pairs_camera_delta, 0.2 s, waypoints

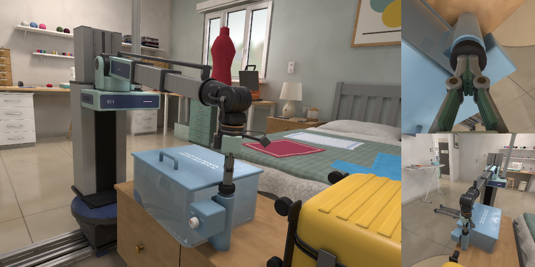R 77 132 701, -6 98 19, -4 19 -98, 0. Camera 475, 6 -98 -20

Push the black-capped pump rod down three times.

position x=+0 y=-6 z=-1 rotation rx=+0.3 ry=+0.0 rz=+0.1 grip=+1
